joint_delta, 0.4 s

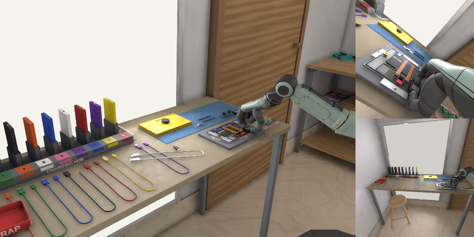R joints 25 -9 125 -15 -80 22, 447 -215 818, 2 -3 -100, 64 -77 4, 12, tips 23 34 128, 23 77 130, 8 52 85, -13 48 76. Torso joints 619. Base. Camera 767 991 1388, -2 -92 -39, -100 1 1

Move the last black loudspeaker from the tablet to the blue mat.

R501504508501489496488t499506498i501493497m500500493r500501495 B500500500
